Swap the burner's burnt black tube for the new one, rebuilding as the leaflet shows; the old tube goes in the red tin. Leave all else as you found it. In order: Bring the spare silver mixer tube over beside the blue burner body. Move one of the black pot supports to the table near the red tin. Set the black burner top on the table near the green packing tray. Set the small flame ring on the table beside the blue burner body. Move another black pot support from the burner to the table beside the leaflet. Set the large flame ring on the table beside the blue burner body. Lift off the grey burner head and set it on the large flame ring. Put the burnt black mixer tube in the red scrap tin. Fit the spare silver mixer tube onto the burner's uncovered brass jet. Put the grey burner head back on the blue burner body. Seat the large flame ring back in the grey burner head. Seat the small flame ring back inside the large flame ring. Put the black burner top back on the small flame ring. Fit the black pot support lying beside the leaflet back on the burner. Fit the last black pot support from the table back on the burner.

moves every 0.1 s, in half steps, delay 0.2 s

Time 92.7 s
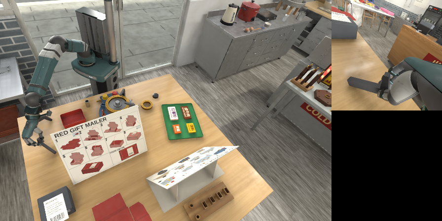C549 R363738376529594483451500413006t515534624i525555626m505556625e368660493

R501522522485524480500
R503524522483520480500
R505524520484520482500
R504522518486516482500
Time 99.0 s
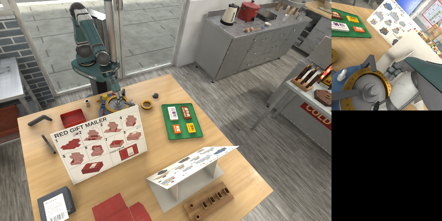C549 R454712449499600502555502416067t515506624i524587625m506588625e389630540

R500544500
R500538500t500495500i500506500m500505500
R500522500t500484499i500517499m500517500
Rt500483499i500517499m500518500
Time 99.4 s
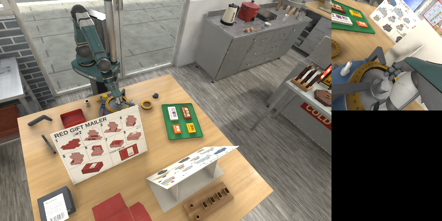C549 R454723448499600501556501417067t515505624i524587625m506588625e391632536

Rt500484498m500515500
Rt500484496i499505499m500512499
Rt500481494i499505498m500513499
Rt500478493i499506498m500514498
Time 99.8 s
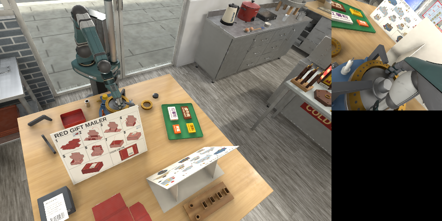C549 R454725448499600501556501417085t515501626i524602625m506599626e392632535

Rt500476492i500507498m500516498
Rt500474491i500506498m500517497
Rt501472490i500508497m500519497
Rt502471489i500509496m500520496
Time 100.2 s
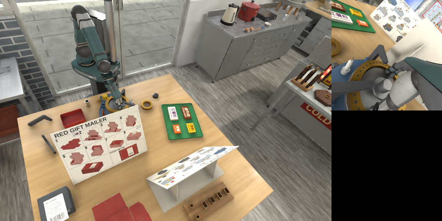C549 R454725448499600500556501417085t515501625i524602626m506599626e392632535

Rt499471490m500522496
Rt497470489i500508497m500523495
Rt501469488i500506498m499524494
Rt499468487i500505499m499525493
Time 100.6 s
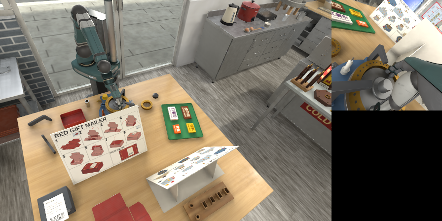C549 R454725448500600500556500417085t516500625i524601625m507599627e392632536

Rt503466487i499503500m499527493
Rt503465485i499502500m499528492
Rt502463484m499529491
Rt501462483i500503499m499531491
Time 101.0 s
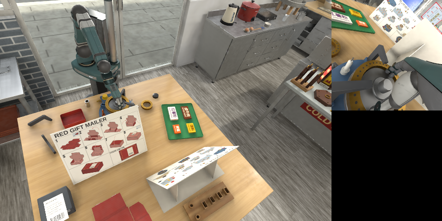C549 R454725448500600499556499417085t515500626i523601625m507599627e392632536

Rt502461481m499532490
Rt501460480i500502499m498534489
Rm498535488
Rt501459480i500501500m498536488
Rt502459480m498538487
Ri501500500m498539486
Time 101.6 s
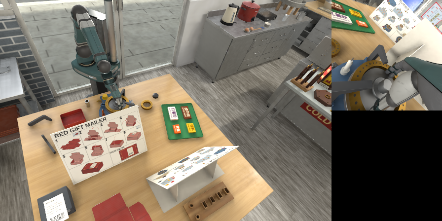C549 R454725448500600499556499417085t514500626i523601625m507599627e392632536

Rt502458480i501499500m498540485
Rt502458479m498541484
Ri500504499m498542483
Rt503457479i500505499
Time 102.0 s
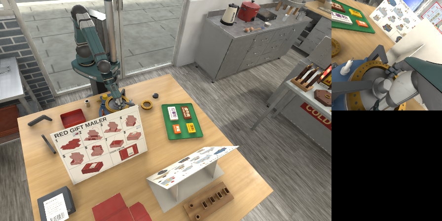C549 R454725448500600500556500417085t514500626i524600625m507599627e392632536

Rt503456478i500505499m497541484
hold
Rt503456479i500505499
Ri500506498
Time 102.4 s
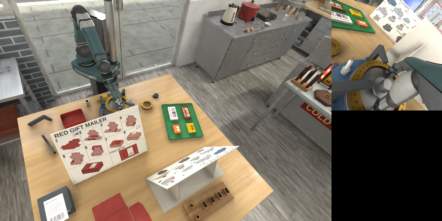C549 R454725449500600500556500417085t514501626i523602626m507600626e392632536

Rt503457479i501507497
hold
Rt504457480i501508497
Ri501510497
Rt505457480i501510496
Ri501510496
Ri501511496m497540484
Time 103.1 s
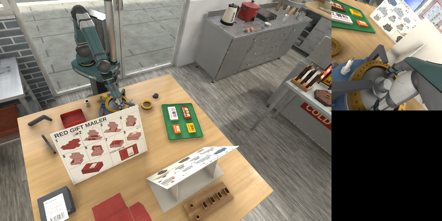C549 R454725449500600500556500417085t514501626i524603625m507601626e392632536

Rt506456479
hold
Rt506455479i501512495
Rt507455479m496540484
Ri501513494
